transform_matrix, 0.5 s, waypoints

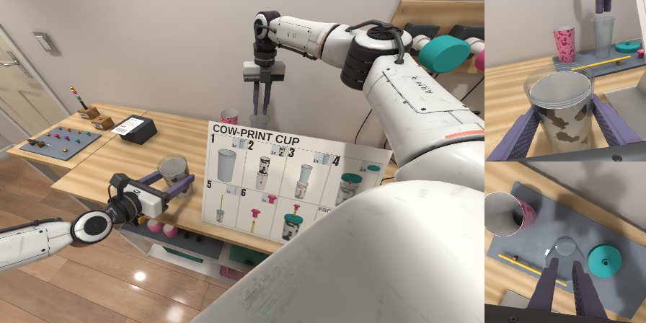R 586 -445 1013, 0 0 -100, -52 -85 0, 23. L 549 -86 919, 48 -79 -37, -85 -52 0, 78. Base. Head -35 46. Camera 136 -46 1350, 57 -40 -72, -57 -82 0
right matrix: 0.853 -0.522 0.000 0.586 -0.522 -0.853 0.003 -0.445 -0.002 -0.003 -1.000 1.013; gripper: 0.023
left matrix: 0.197 -0.853 0.484 0.549 -0.319 -0.522 -0.791 -0.086 0.927 0.001 -0.375 0.919; gripper: 0.078
base: 0.000 0.000 0.000
head: -0.610 0.798

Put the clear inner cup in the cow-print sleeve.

right matrix: 0.852 -0.523 0.006 0.586 -0.523 -0.853 -0.002 -0.445 0.006 -0.002 -1.000 0.974; gripper: 0.046
left gripper: 0.055
base: 0.000 0.000 0.001
